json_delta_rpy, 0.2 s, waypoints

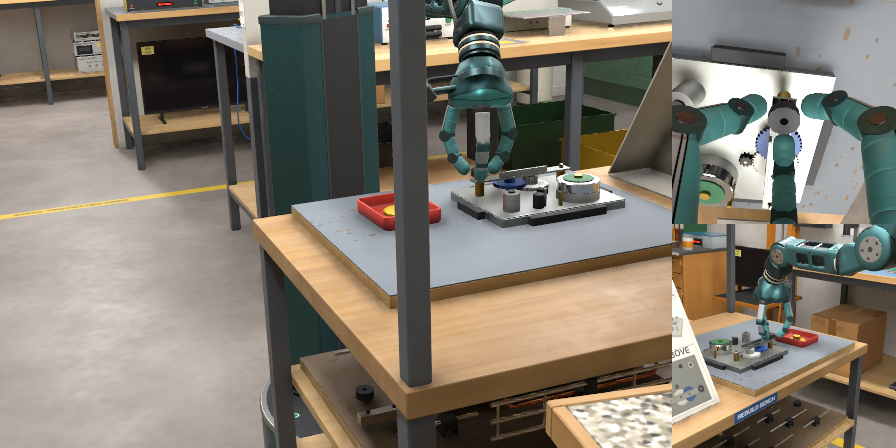R 395 -259 77, 0 -1 -100, -57 82 0, 31, tips 0 -24 153, 21 12 153, -21 12 153. Base. Camera 1034 -1368 411, -61 73 -31, 78 63 -5

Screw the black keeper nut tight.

{"arm": {"position": {"x": 0.1, "y": 0.3, "z": 0.1}, "rotation": {"roll": 0.1, "pitch": -0.3, "yaw": -0.2}, "grip": 0.20, "thumb": {"thumb_x": 0.0, "thumb_y": 2.5, "thumb_z": 0.0}, "index": {"index_x": -2.6, "index_y": -1.3, "index_z": 0.0}, "middle": {"middle_x": 1.8, "middle_y": -1.0, "middle_z": 0.0}}}
